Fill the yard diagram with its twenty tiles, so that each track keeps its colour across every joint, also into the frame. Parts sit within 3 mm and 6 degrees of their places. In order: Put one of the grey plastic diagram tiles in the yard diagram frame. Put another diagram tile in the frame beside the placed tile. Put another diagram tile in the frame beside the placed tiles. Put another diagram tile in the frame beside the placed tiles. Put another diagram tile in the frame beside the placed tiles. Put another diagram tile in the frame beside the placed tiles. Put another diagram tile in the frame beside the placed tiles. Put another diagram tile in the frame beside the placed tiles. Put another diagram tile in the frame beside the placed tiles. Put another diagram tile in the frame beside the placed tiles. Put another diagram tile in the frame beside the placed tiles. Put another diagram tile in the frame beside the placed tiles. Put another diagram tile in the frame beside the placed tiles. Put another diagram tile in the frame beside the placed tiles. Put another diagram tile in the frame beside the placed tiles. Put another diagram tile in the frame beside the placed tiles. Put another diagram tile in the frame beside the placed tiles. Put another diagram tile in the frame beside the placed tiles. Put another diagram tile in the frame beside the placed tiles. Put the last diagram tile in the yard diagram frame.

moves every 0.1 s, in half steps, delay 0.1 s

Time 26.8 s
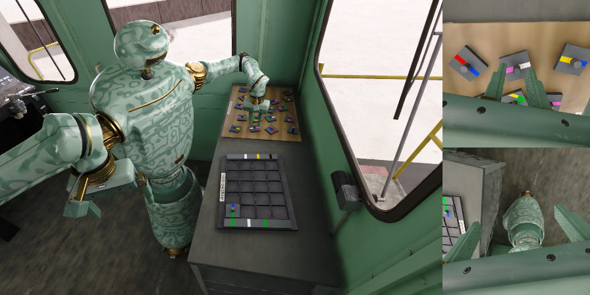C544 R438605309500600500404500471110e372577295 L533654447500600500408500539030e523605518

L501512508
L500518509
L501520506
L499518503
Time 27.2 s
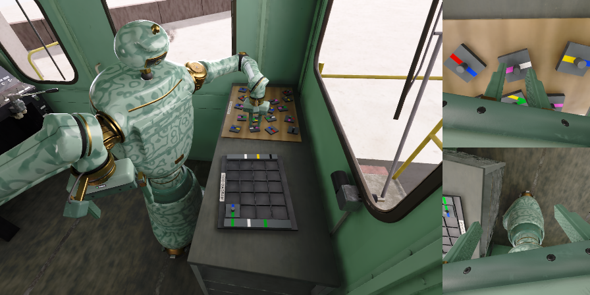C544 R438605309500600500404500471110e372577295 L533656448500600500408500539030e522605519

L498514501
L500508500
hold
hold
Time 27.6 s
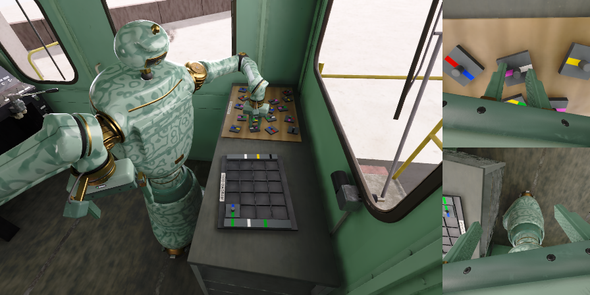C544 R438605309500600500404500471110e372577295 L533659448500600500408500539030e521605520

L498498501500500500470
hold
hold
hold
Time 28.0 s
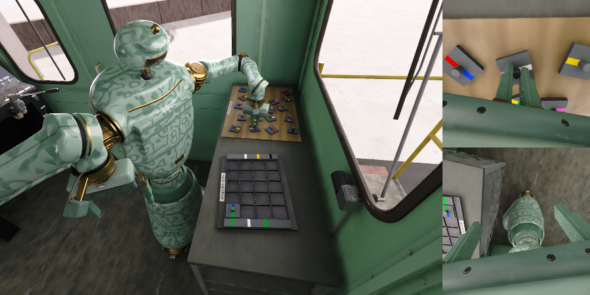C544 R438605309500600500404500471110e372577295 L533659448500600500408500539011e521605520

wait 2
L500486500
L498472496
L494456476500494500500
L491446449500488500500
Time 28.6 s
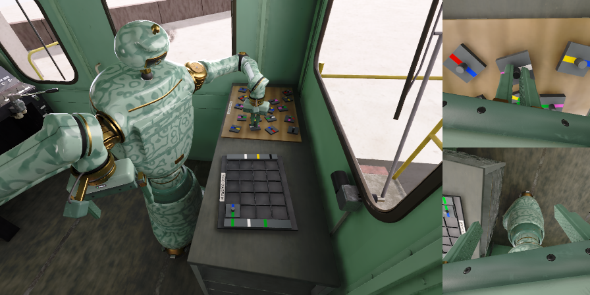C544 R438605309500600500404500471110e372577295 L533656448500600500408500539011e521605519

L487458421501476502500
L484476398501466502500
L481490388500462500500
L481496386498462501500e546510381
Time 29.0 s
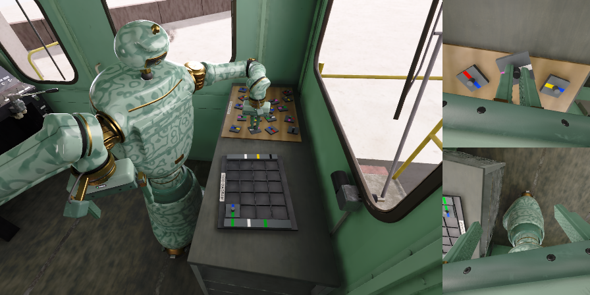C544 R438605309500600500404500471110e372577295 L530648433500600501403500523011e532607503

L480498389498462501500e534506384
L481500388498460501500e525498384
L481500386497460499500e515492386
L481500386497460499500e507490386
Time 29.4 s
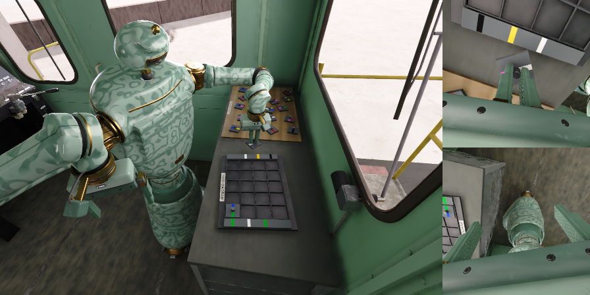C544 R438605309500600500404500471110e372577295 L527648409500600501400500495011e541607477

L481498386498460501500e497490388
L481498386498460501500
L481500386497462499500
L481500388497462499500
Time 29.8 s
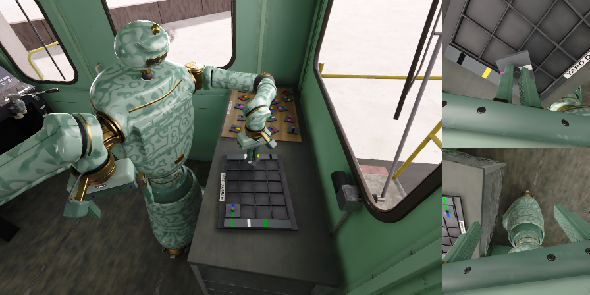C544 R438605309500600500404500471110e372577295 L522648381500600501407501464011e540604453

L481500388496460502500e464494398
L482500385496460502500e455496397
L482502385497460499500e445494400
L482504390497460499500
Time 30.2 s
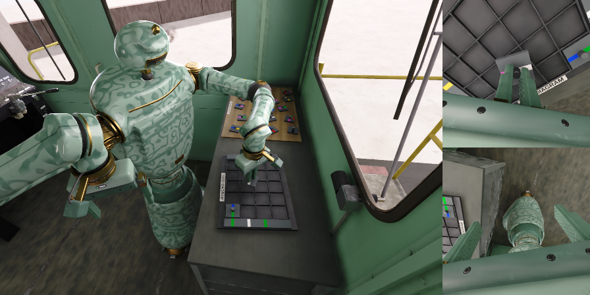C544 R438605309500600500404500471110e372577295 L518648357500600501421500439011e532602430

L484512398497462499500
L486522414497464499500
L492528447496470500500
L498528477496480500500
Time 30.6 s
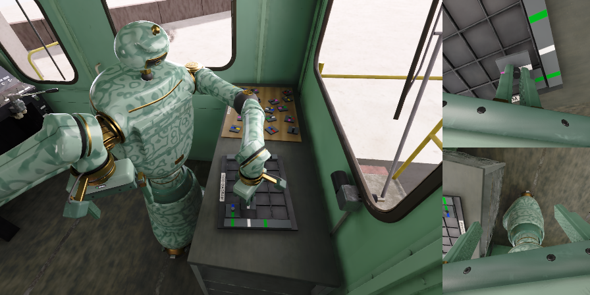C544 R438605309500600500404500471110e372577295 L515650339500600501438501422011e517600410

hold
L503506501
L501500502500500500500
L500500500
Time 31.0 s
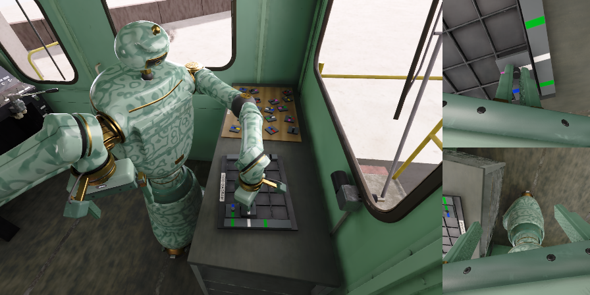C544 R438605309500600500404500471110e372577295 L515654336500600499445500417011e515602408

hold
hold
L501506502
L499512503
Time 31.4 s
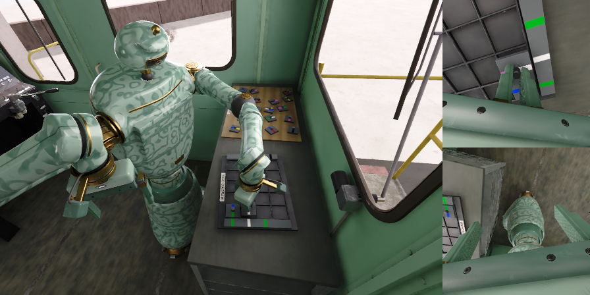C544 R438605309500600500404500471110e372577295 L515654335500600500445500416011e515602408

L499516503
L498516501
L500514500
L500510500
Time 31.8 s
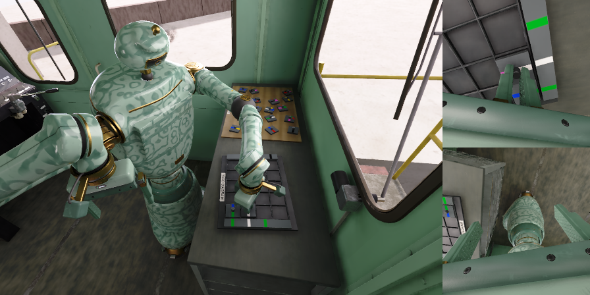C544 R438605309500600500404500471110e372577295 L515657336500600500445500416011e515604408

hold
hold
hold
L499500503500500500519
hold
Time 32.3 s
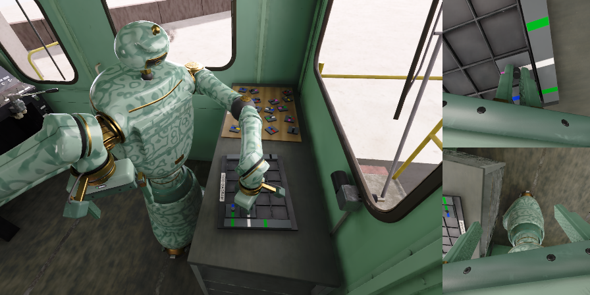C544 R438605309500600500404500471110e372577295 L515659335500600500445500417011e514605408

L500498500
L500498500
L498492501
L498480501
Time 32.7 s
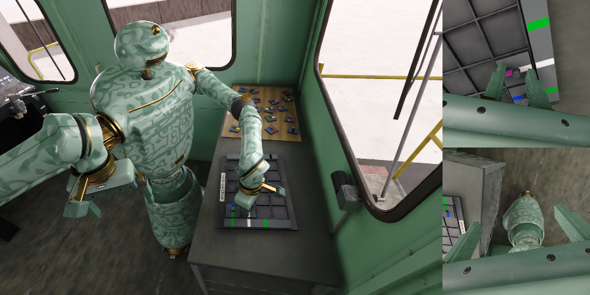C544 R438605309500600500404500471110e372577295 L515659336500600500445500417030e514605408

L505466515
L512458543
L523464573
L531478596
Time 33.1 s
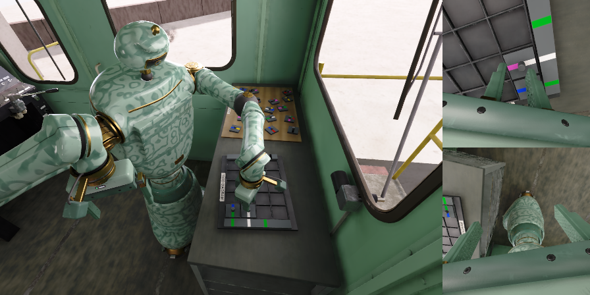C544 R438605309500600501404500471110e372577295 L515654338500600500445500417030e519602412

L534492607
L534498612
L535500614
L535500614e541506609
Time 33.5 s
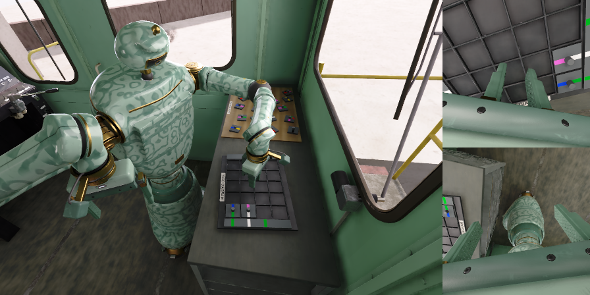C544 R438605309500600501404500471110e372577295 L523650361501600499445500417030e534600432

L535500614e530506609
L535500614503498501500e522504610
L535500614
L534500612
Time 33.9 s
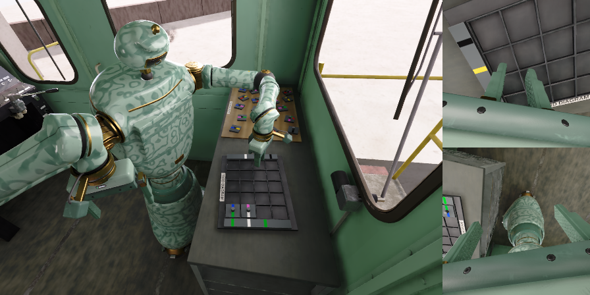C544 R438605309500600501404500471110e372577295 L529650381501600499445499416030e541601456

L536500611
L535500614
L535500614
L534500612
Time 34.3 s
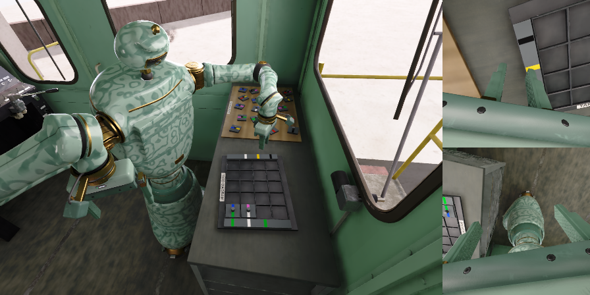C544 R438605309500600501404500471110e372577295 L538650408500600499446500416030e541601480

L534500612
L537500613500498500500
L537500613
L535500614
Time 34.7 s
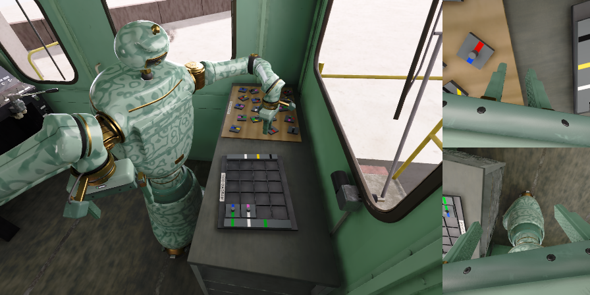C544 R438605309500600501404500471110e372577295 L545650431500600499446499416030e533601503

L534500612
L534500612
L536500611
L536500611
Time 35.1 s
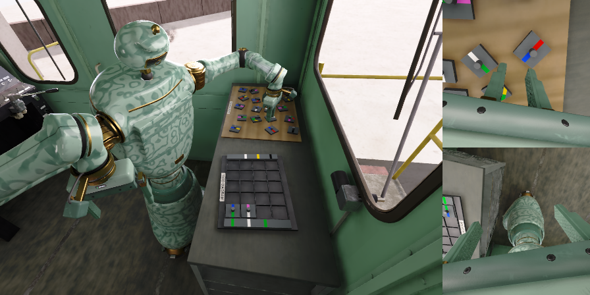C544 R438605309500600501404500471110e372577295 L552650455500600499446499416030e521599520

L534500612
L533500610
L535498609
L535500609
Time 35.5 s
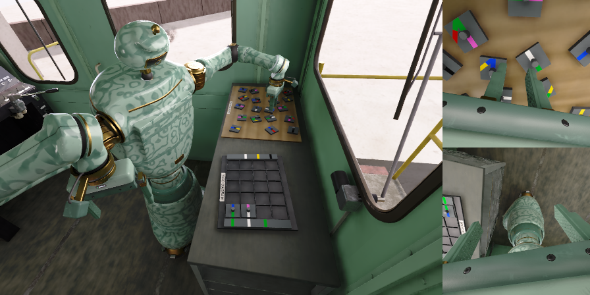C544 R438605309500600501404500471110e372577295 L560650479499600499446499416030e509596531

L533502606502498499500
L529508596
L521514574
L513518545
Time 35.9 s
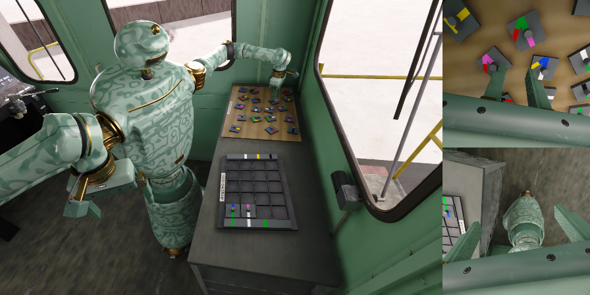C544 R438605309500600500404500471110e372577295 L567651501499600499447499415030e503594535

L507514521
hold
hold
hold
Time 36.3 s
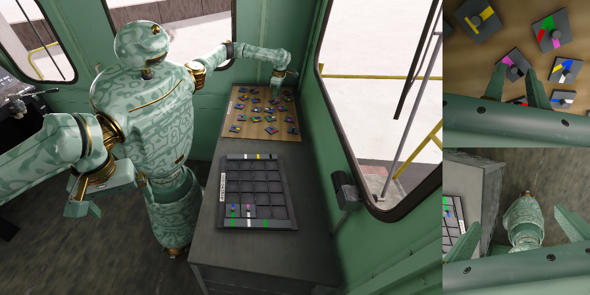C544 R438605309500600500404500471110e372577295 L569654507499600500447499415030e503594535

hold
L497506503
L494514507
L494520507
L496522506
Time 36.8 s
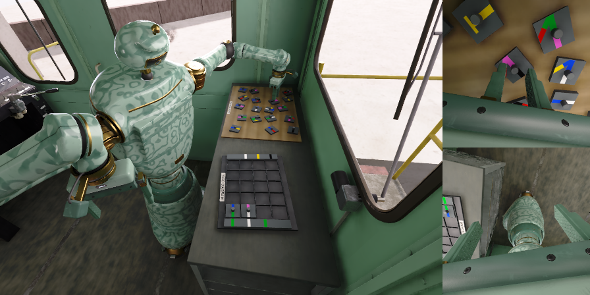C544 R438605309500600500404500471110e372577295 L568655508499600500447499415030e502594535

L497520503
L498514501
L500508500
hold
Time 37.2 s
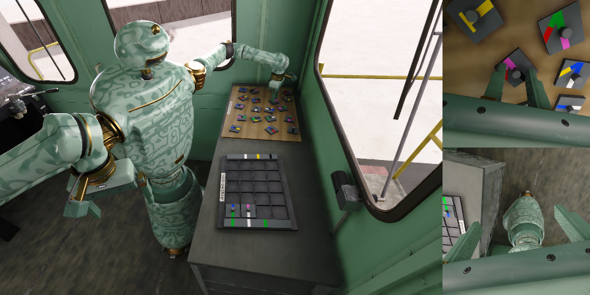C544 R438605309500600500404500471110e372577295 L568659509499600500447499415030e502594535

hold
L500498500499500498470
hold
L498500501500500500500
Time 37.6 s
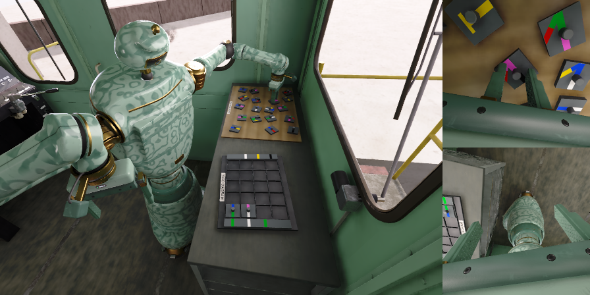C544 R438605309500600500404500471110e372577295 L568660509500600500447500415030e502594535

hold
L499500498
hold
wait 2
L498488501e498504501
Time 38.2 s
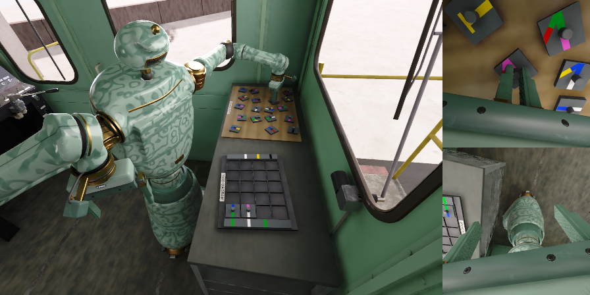C544 R438605309500600500404500471110e372577295 L568660508500600500447500415011e502594535

L498472496e496504502
L493454479500506500500e500500500
L483446457500512500500e504498498
L476456430500522500500
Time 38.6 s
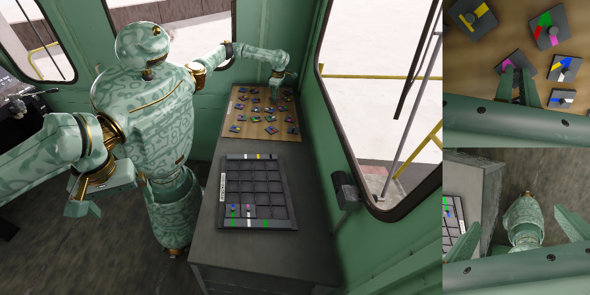C544 R438605309500600500404500471110e372577295 L567653505500600500445500417011e501595536

L471474408500532500500
L466490397501536502500
L465498395501536502500
L465500395498536501500
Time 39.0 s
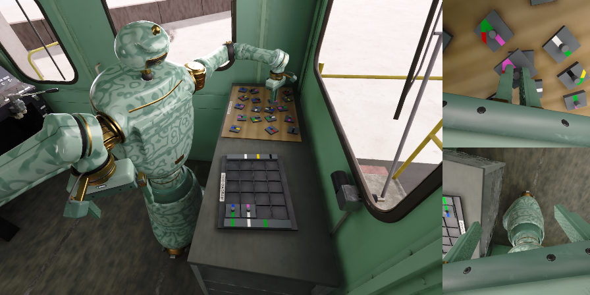C544 R438605309500600500404500471110e372577295 L561648486500600501427500431011e505595533

L465500395498536501500
L465498395500536500500
L465500395500538500500
L463500396498538501500e556512445
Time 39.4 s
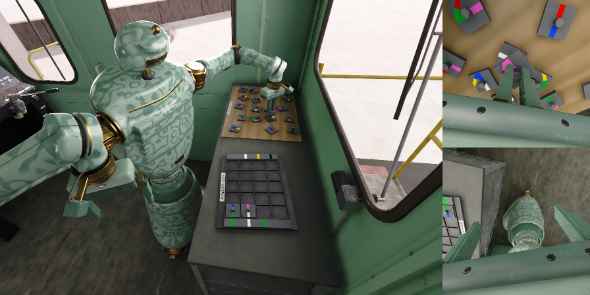C544 R438605309500600500404500471110e372577295 L554648466500600501413500450011e515598526

L463500396498536501500
L465496395498536501500
L465498395500536500500
L465500395500536500500
